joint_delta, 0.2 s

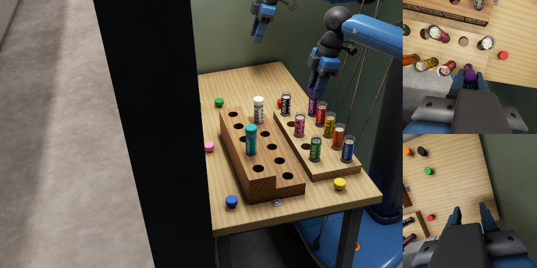R joints 9 -23 136 0 -95 0, 341 -255 174, 29 -4 -96, -15 -99 0, 44. L joints -47 -25 127 -9 -93 44, 265 67 116, 22 -1 -98, -3 -100 0, 29. Torso joints 843. Base. Camera 808 1116 832, -14 -79 -60, -97 23 -8

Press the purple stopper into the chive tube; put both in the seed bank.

R500502502500496500500 L507502517507476489491 T499 B500500500
